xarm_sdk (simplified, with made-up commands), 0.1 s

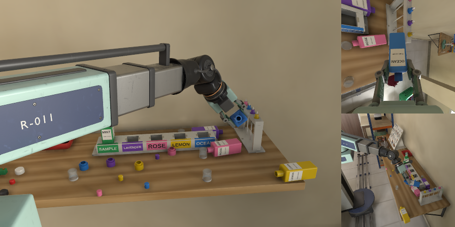R 568 -562 169, 30 -60 -74, 2 -78 63, 39. Camera -198 -315 530, 91 -5 -40, -7 -100 -3
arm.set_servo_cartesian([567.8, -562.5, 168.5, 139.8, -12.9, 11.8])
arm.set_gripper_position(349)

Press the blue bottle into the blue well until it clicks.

arm.set_servo_cartesian([597.5, -543.7, 170.8, 138.3, 3.5, 24.6])
arm.set_gripper_position(266)
